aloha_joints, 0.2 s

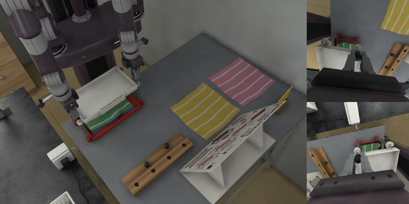R joints 13 9 45 120 3 5 -113, 293 -243 226, 1 0 -100, -99 -12 -1, 21. L joints -30 17 34 129 1 0 -54, 257 76 226, 0 0 -100, 99 13 0, 20. Torso joints 851. Base. Camera 1040 -252 1122, -54 27 -80, 54 84 -8
[-0.521, 0.293, 0.591, 2.254, 0.023, 0.005, -0.941, 0.22, 0.231, 0.163, 0.784, 2.096, 0.047, 0.088, -1.964, 0.22, 0.851, 0.000, 0.000, 0.000]

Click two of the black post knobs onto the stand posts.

[-0.521, 0.294, 0.590, 2.253, 0.022, 0.005, -0.940, 0.00, 0.229, 0.169, 0.777, 2.096, 0.018, 0.094, -1.934, 0.00, 0.851, 0.000, 0.000, 0.000]
